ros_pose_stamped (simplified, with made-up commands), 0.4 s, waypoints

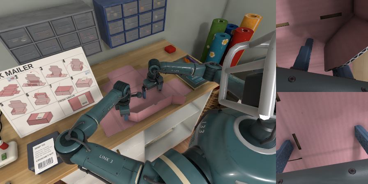R 526 -68 15, 1 0 -100, 1 100 0, 110. L 464 156 25, -1 1 -100, -91 40 1, 32. Base. Camera 29 325 706, 59 -34 -73, -54 -84 -4
right_pose: {position: {x: 0.5263, y: -0.0682, z: 0.0148}, orientation: {x: 0.006, y: 1.000, z: 0.000, w: 0.006}}
right_gripper: {position: 0.1100}
left_pose: {position: {x: 0.4638, y: 0.1562, z: 0.0253}, orientation: {x: -0.546, y: 0.838, z: 0.006, w: 0.000}}
left_gripper: {position: 0.0320}
base: {forward: 0.0000, left: 0.0000, turn_left: 0.000}

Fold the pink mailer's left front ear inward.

right_pose: {position: {x: 0.5244, y: -0.0683, z: -0.0022}, orientation: {x: -0.001, y: 1.000, z: 0.006, w: -0.001}}
left_pose: {position: {x: 0.4787, y: 0.0942, z: 0.0241}, orientation: {x: -0.317, y: 0.948, z: 0.005, w: -0.001}}
left_gripper: {position: 0.0318}
